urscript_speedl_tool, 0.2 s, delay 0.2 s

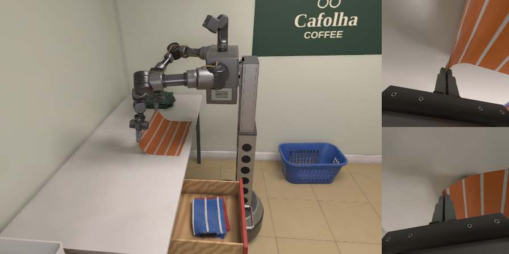R -305 811 1895, -12 99 2, 98 12 -15, 2. L -367 820 1441, -15 96 -22, 98 12 -15, 2. Base. Camera 1723, -2 46 89, 100 4 0

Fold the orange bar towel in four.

speedl(in_tool([0.001, -0.077, 0.091, 0.17, 0.00, 0.01]), a=5) # right
rq_move(255) # right
speedl(in_tool([0.025, -0.079, 0.083, 0.18, -0.03, -0.04]), a=5) # left
rq_move(255) # left
set_base([0.000, 0.000, 0.00])
